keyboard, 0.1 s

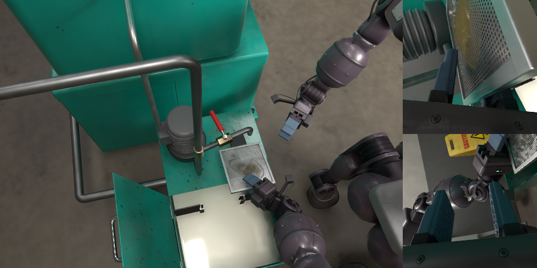R 280 950 421, -59 13 -80, 9 99 10, 43. L 162 1062 283, -60 41 69, 10 89 -45, 29. Camera 1427, 0 92 40, 100 0 0

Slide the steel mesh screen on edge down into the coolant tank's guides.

L> a1 r13 w4 i1 x13
